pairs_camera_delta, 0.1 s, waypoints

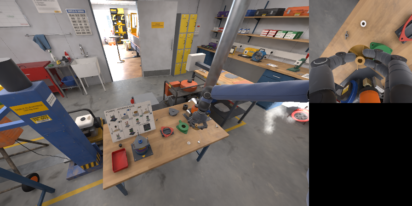R 363 209 907, 1 77 63, -86 -31 39, 18, tips 0 -24 160, 15 15 159, -15 20 161. Base. Camera 878, -1 -77 -63

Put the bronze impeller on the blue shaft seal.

position x=-57 y=+0 z=-21 rotation rx=-0.3 ry=-1.3 rz=-0.7 grip=-15 thumb thumb_x=+0 thumb_y=+9 thumb_z=-4 index index_x=+0 index_y=-3 index_z=+0 middle middle_x=+0 middle_y=-7 middle_z=-3 | base forward=-1 left=+0 turn_left=+0.0
